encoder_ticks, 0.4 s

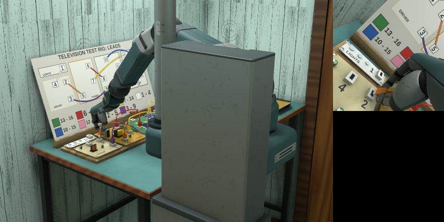R joints -78 68 67 3 -11, 203 721 66, 13 7 -99, 6 99 8, 2, tips 17 35 124, 18 58 125, 7 45 63. Torso joints 695. Base. Camera -927 -565 698, 73 61 -31, 65 -76 0
1159,2823,2813,2077,1928,2,17,35,124,18,58,125,7,45,63,695,0,0,2048

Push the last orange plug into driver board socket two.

1162,2834,2816,2043,1924,0,19,48,120,18,45,120,7,45,63,695,0,0,2048
